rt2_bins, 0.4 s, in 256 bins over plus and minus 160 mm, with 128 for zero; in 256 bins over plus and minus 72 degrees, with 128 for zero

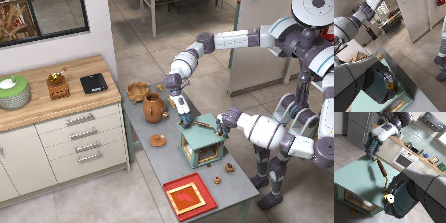R 735 -82 226, 0 0 -100, 2 100 0, 34, tips 21 31 153, 33 85 154, 9 85 154. L 564 92 225, 1 0 -100, 13 99 0, 17, tips 20 -40 153, 34 -77 155, 9 -78 154. Base. Camera 1320 1166 1514, -27 -70 -66, -93 37 -1

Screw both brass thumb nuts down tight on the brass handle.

0 129 127 128 128 128 205 183 128 128 128 128 128 128 128 128 128 128 127 128 128 128 52 250 128 128 128 128 128 128 128 128 128 128 128 128
